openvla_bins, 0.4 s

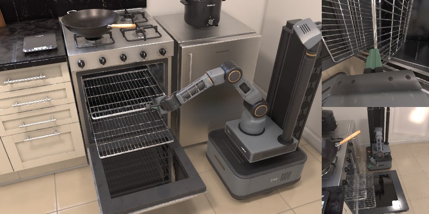R -23 -4 1767, -46 10 88, -31 -95 -6, 0. Camera 1584, -1 -82 -57

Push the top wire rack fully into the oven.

77 153 127 173 103 142 0
